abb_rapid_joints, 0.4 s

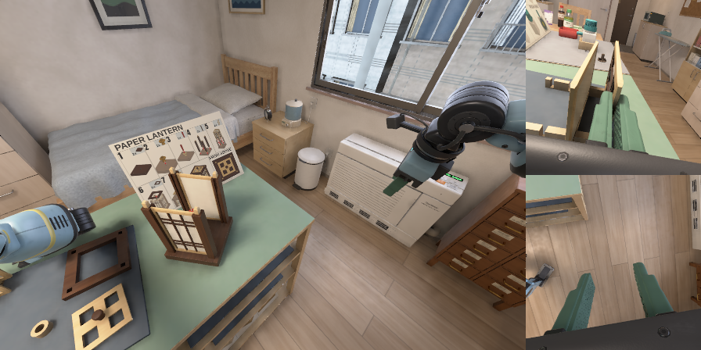R joints 129 64 -105 114 -91 81 4, 477 -328 284, 25 -1 -97, 69 -70 19, 44. L joints 89 47 -127 47 49 -103 -44, 388 714 111, -51 86 -9, 86 51 0, 5. Torso joints 478. Base. Camera 147 -2 607, 75 -2 -66, -2 -100 0
T_ROB_R: MoveAbsJ [129.0,63.6,-105.5,113.6,-90.6,81.1,4.2], vmax, fine, tool0;
T_ROB_R: g_MoveTo 43.9;
T_ROB_L: MoveAbsJ [89.1,46.7,-126.7,46.7,49.2,-102.8,-43.8], vmax, fine, tool0;
T_ROB_L: g_MoveTo 5.0;
Set_torso [478.1];
Set_base [0.0,0.0,0.0];

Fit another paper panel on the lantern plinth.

T_ROB_R: MoveAbsJ [129.1,63.6,-105.4,113.6,-90.6,81.2,4.3], vmax, fine, tool0;
T_ROB_L: MoveAbsJ [96.9,50.7,-129.9,55.0,48.5,-106.4,-44.1], vmax, fine, tool0;
T_ROB_L: g_MoveTo 0.0;
Set_base [0.0,0.1,0.0];
